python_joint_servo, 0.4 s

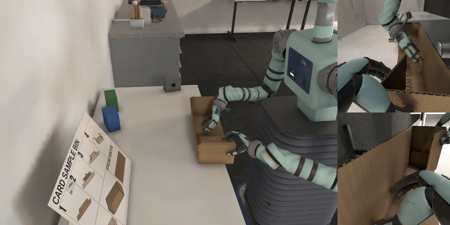R joints 4 14 -16 114 51 -61 -68, 447 -110 746, 71 -3 -70, 6 100 3, 51, tips 13 8 104, 18 71 105, 3 71 105. L joints -1 39 -21 122 91 -30 -88, 397 121 811, 73 -34 -59, 5 89 -45, 55, tips 13 -7 104, 17 -77 104, 3 -71 105. Torso joints 213. Base. Camera 695 955 1511, -6 -84 -53, -100 7 -1
right.servo_j([0.074, 0.251, -0.288, 1.996, 0.896, -1.058, -1.189])
right.gripper.move(0.051)
right.move_thumb(0.013, 0.008, 0.104)
right.move_index(0.018, 0.071, 0.105)
right.move_middle(0.003, 0.071, 0.105)
left.servo_j([-0.022, 0.682, -0.370, 2.134, 1.581, -0.532, -1.542])
left.gripper.move(0.055)
left.move_thumb(0.013, -0.007, 0.104)
left.move_index(0.017, -0.077, 0.104)
left.move_middle(0.003, -0.071, 0.105)
torso.move(0.213)
base.move(0.000, 0.000, 0.000)

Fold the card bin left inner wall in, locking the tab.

right.servo_j([0.079, 0.247, -0.295, 1.978, 0.877, -1.071, -1.188])
right.gripper.move(0.055)
right.move_index(0.026, 0.080, 0.105)
right.move_middle(0.002, 0.071, 0.105)
left.servo_j([0.029, 0.632, -0.414, 2.158, 1.129, -0.761, -1.169])
left.gripper.move(0.050)
left.move_index(0.019, -0.068, 0.106)
torso.move(0.212)
